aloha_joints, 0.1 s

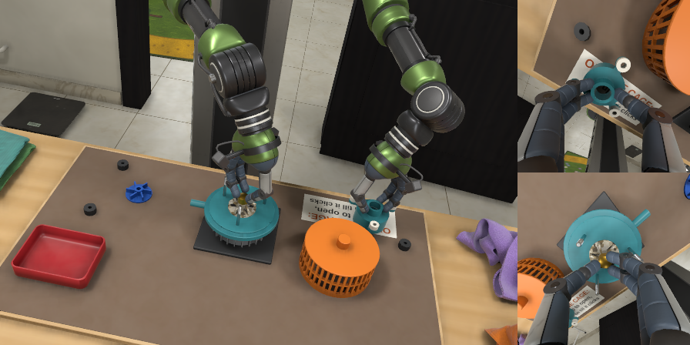R joints -22 7 76 12 -48 159, 493 -34 115, -5 -4 -100, -79 -61 7, 9, tips 0 -13 145, 12 12 147, -12 13 147. L joints 10 7 67 38 -75 85, 477 235 71, -1 5 -100, 26 -96 -5, 27, tips 0 22 145, 12 -22 146, -12 -21 146. Torso joints 823. Base. Camera 1149 -153 740, -74 16 -65, 10 99 12
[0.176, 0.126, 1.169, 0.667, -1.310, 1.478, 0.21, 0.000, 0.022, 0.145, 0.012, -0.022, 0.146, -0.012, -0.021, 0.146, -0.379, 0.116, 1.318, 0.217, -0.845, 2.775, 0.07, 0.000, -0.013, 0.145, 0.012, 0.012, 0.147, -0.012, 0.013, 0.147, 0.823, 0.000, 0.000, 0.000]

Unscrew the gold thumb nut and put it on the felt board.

[0.176, 0.127, 1.168, 0.667, -1.310, 1.478, 0.09, 0.000, 0.014, 0.142, 0.012, -0.015, 0.145, -0.012, -0.015, 0.144, -0.354, 0.131, 1.289, 0.377, -0.903, 2.480, 0.06, 0.000, -0.014, 0.145, 0.012, 0.012, 0.147, -0.012, 0.012, 0.147, 0.823, 0.000, 0.000, 0.000]
